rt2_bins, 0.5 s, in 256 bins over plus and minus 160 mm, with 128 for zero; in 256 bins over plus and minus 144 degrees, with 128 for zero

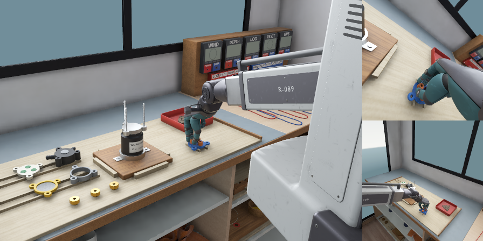R 655 115 41, 0 -1 -100, 99 12 0, 12, tips 15 34 121, 23 60 122, 6 62 123, -8 28 65, -17 31 57. Base. Camera -399 533 572, 87 -31 -38, -32 -95 3

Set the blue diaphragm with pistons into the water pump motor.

0 128 128 143 128 128 148 201 128 126 128 128 132 128 128 130 128 127 129 134 127 129 134 128 128 128
